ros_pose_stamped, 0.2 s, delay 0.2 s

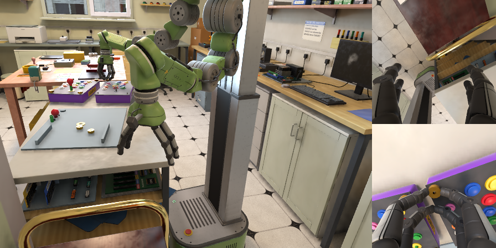R 455 -633 75, 8 11 -99, -82 58 0, 17, tips 19 -15 145, 18 18 146, -18 5 140, -18 -4 141. L 417 461 139, 0 0 -100, 79 -62 0, 126, tips 18 74 147, 18 -74 147, -18 -74 147, -18 74 147. Base. Camera 536 1050 494, -33 -85 -41, -94 34 3
right_pose: {position: {x: 0.4546, y: -0.6330, z: 0.0746}, orientation: {x: -0.460, y: 0.885, z: 0.032, w: 0.061}}
right_gripper: {position: 0.0173}
right_thumb: {thumb_x: 0.0191, thumb_y: -0.0153, thumb_z: 0.1451}
right_index: {index_x: 0.0184, index_y: 0.0180, index_z: 0.1456}
right_middle: {middle_x: -0.0184, middle_y: 0.0046, middle_z: 0.1404}
right_ring: {ring_x: -0.0184, ring_y: -0.0041, ring_z: 0.1408}
left_pose: {position: {x: 0.4167, y: 0.4613, z: 0.1387}, orientation: {x: -0.899, y: -0.438, z: 0.001, w: 0.000}}
left_gripper: {position: 0.1261}
left_thumb: {thumb_x: 0.0184, thumb_y: 0.0740, thumb_z: 0.1466}
left_index: {index_x: 0.0184, index_y: -0.0741, index_z: 0.1465}
left_middle: {middle_x: -0.0184, middle_y: -0.0741, middle_z: 0.1465}
left_ring: {ring_x: -0.0184, ring_y: 0.0741, ring_z: 0.1465}
base: {forward: 0.0000, left: 0.0000, turn_left: 0.000}

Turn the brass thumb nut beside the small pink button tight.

right_pose: {position: {x: 0.4617, y: -0.6476, z: 0.0753}, orientation: {x: 0.000, y: 0.998, z: -0.002, w: 0.068}}
right_gripper: {position: 0.0029}
right_thumb: {thumb_x: 0.0188, thumb_y: 0.0255, thumb_z: 0.1161}
right_index: {index_x: 0.0184, index_y: -0.0381, index_z: 0.0966}
right_middle: {middle_x: -0.0184, middle_y: -0.0364, middle_z: 0.1037}
right_ring: {ring_x: -0.0184, ring_y: 0.0368, ring_z: 0.1027}
left_pose: {position: {x: 0.4167, y: 0.4614, z: 0.1386}, orientation: {x: -0.899, y: -0.438, z: 0.001, w: -0.001}}
base: {forward: 0.0001, left: 0.0001, turn_left: 0.000}
